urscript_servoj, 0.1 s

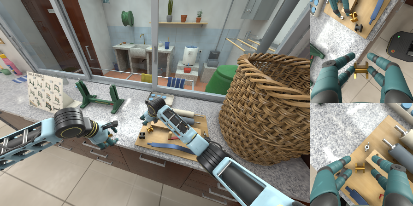R joints 46 0 -45 76 24 -85 108, 583 29 108, 38 19 -91, 46 -89 0, 45, tips 19 -31 131, 19 31 131, -19 31 131, -19 -31 131. L joints 47 72 -48 138 68 -79 76, 412 198 192, 36 -19 -91, -91 -29 -30, 25, tips 19 20 131, 19 -21 131, -19 -22 132, -19 22 131. Torso joints 840. Base. Camera 139 1 629, 76 -1 -65, -2 -100 0
servoj([0.8035, 0.0014, -0.7776, 1.3244, 0.4264, -1.4873, 1.8823]) # right
rq_move(152) # right
set_thumb([0.019, -0.031, 0.131]) # right
set_index([0.019, 0.031, 0.131]) # right
set_middle([-0.019, 0.031, 0.131]) # right
set_ring([-0.019, -0.031, 0.131]) # right
servoj([0.8130, 1.2482, -0.8370, 2.4163, 1.1954, -1.3857, 1.3325]) # left
rq_move(197) # left
set_thumb([0.019, 0.020, 0.131]) # left
set_index([0.019, -0.021, 0.131]) # left
set_middle([-0.019, -0.022, 0.132]) # left
set_ring([-0.019, 0.022, 0.131]) # left
set_torso([0.840])
set_base([0.000, 0.000, 0.0000])

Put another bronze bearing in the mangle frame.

servoj([0.7941, 0.0028, -0.7816, 1.3208, 0.4219, -1.4749, 1.8826]) # right
rq_move(151) # right
servoj([0.8138, 1.2479, -0.8366, 2.4167, 1.1957, -1.3874, 1.3329]) # left
set_middle([-0.019, -0.006, 0.126]) # left
set_ring([-0.019, 0.004, 0.125]) # left
